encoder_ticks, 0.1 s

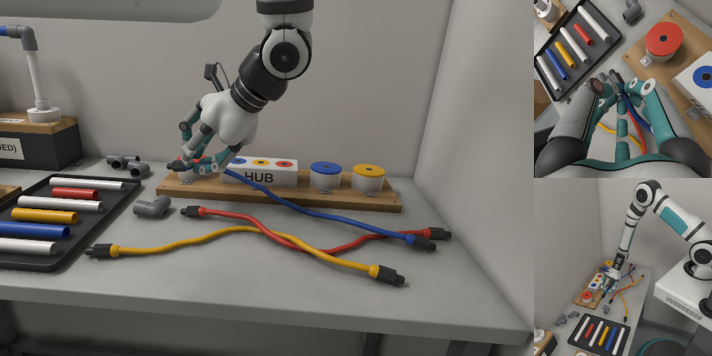R joints -4 55 110 73 42 11, 502 192 104, -5 64 -77, 25 -74 -63, 18, tips 0 -16 147, 15 -5 146, 11 13 147, -12 13 147, -15 -5 146. Torso joints 891. Base. Camera 42 -190 321, 82 42 -39, 47 -88 4
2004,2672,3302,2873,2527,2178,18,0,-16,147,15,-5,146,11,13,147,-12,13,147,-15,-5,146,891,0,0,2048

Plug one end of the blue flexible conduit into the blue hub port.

1967,2629,3337,2917,2428,2120,3,0,-16,147,16,-5,147,2,11,144,1,11,143,-16,-5,147,891,0,0,2048
